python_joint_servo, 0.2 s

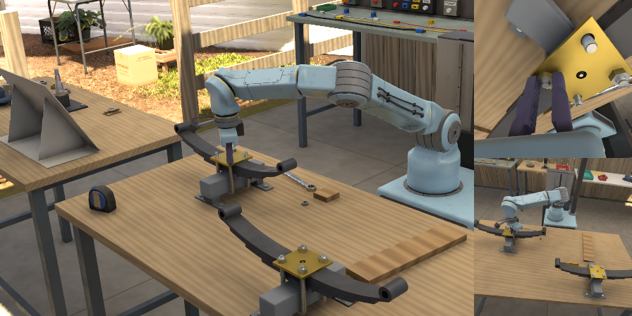R joints -5 57 -73 78 24 100 119, 574 -286 126, 0 0 -100, -58 -82 0, 16. Torso joints 473. Camera 1645 1115 824, -57 -73 -37, -77 64 -7
arm.servo_j([-0.096, 0.999, -1.281, 1.360, 0.413, 1.741, 2.080])
arm.gripper.move(0.016)
torso.move(0.473)

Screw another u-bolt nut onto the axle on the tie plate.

arm.servo_j([-0.129, 1.063, -1.394, 1.385, 0.466, 1.823, 2.399])
arm.gripper.move(0.006)
